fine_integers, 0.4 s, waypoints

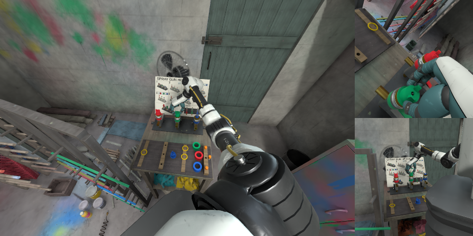R 513 -440 980, 0 0 -100, 57 82 0, 23, tips 15 29 124, 24 67 125, 6 66 125, -10 43 56, -22 42 51. Base. Head -40 45. Camera 55 -58 1538, 54 -45 -71, -64 -77 0
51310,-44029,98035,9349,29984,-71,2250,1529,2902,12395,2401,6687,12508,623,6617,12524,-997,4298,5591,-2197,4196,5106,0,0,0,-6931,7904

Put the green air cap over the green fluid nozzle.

51245,-44004,97657,9344,29984,-70,776,1616,4413,11954,2294,6010,12346,609,5832,12220,-1009,4322,5581,-2162,4196,5097,-5,-6,0,-6925,7904
